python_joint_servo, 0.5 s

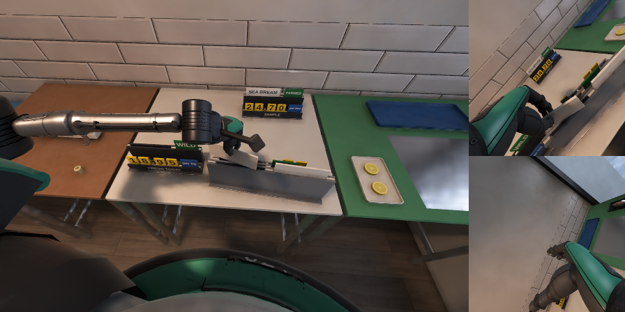R joints 0 42 64 139 -97 77 -78, 336 -364 604, 66 75 6, 75 -63 -21, 96, tips 15 -12 123, 21 106 124, 4 106 125, -13 107 122, -28 104 102. L joints 60 57 -80 133 31 -76 71, 392 112 196, 3 1 -100, -99 14 -3, 1, tips 15 -38 124, 24 -54 125, 7 -55 125, -9 -40 60, -21 -39 55. Torso joints 441. Base. Head 15 53. Camera 73 18 612, 58 16 -80, 26 -97 0
right.servo_j([0.006, 0.736, 1.109, 2.430, -1.699, 1.347, -1.359])
right.gripper.move(0.096)
right.move_thumb(0.015, -0.012, 0.123)
right.move_index(0.021, 0.106, 0.124)
right.move_middle(0.004, 0.106, 0.125)
right.move_ring(-0.013, 0.107, 0.122)
right.move_little(-0.028, 0.104, 0.102)
left.servo_j([1.055, 0.998, -1.397, 2.327, 0.550, -1.321, 1.241])
left.gripper.move(0.001)
left.move_thumb(0.015, -0.038, 0.124)
left.move_index(0.024, -0.054, 0.125)
left.move_middle(0.007, -0.055, 0.125)
left.move_ring(-0.009, -0.040, 0.060)
left.move_little(-0.021, -0.039, 0.055)
torso.move(0.441)
base.move(0.000, 0.000, 0.000)
head.move(0.263, 0.927)

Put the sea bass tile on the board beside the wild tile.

right.servo_j([0.006, 0.737, 1.108, 2.430, -1.700, 1.346, -1.358])
left.servo_j([1.114, 1.343, -1.404, 2.190, 1.246, -0.727, 0.104])
left.gripper.move(0.000)
left.move_thumb(0.016, -0.046, 0.121)
left.move_index(0.023, -0.051, 0.124)
left.move_middle(0.006, -0.051, 0.123)
left.move_ring(-0.009, -0.041, 0.057)
left.move_little(-0.021, -0.041, 0.052)
head.move(0.262, 0.926)
